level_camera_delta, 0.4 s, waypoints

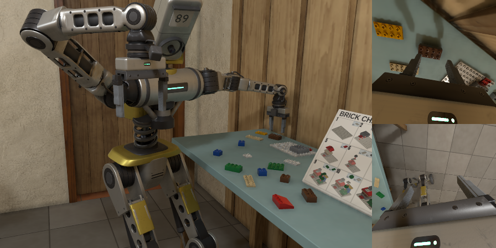R -103 153 803, 0 100 0, -74 0 -67, 110. L 487 441 1765, 0 100 0, 66 0 -76, 62. Base. Camera 497, 0 23 97, 100 -1 0

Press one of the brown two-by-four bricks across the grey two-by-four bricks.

R500500500 L494500513500497500500 B500500500
